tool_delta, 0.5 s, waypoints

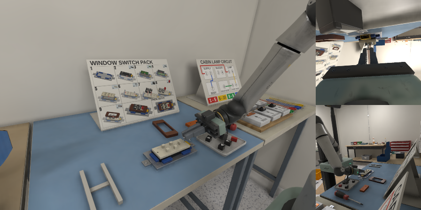R 117 290 482, -87 33 -35, 38 0 -93, 8. Camera 346, 2 36 93, 100 -6 0

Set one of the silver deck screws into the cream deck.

R508500503500500500499
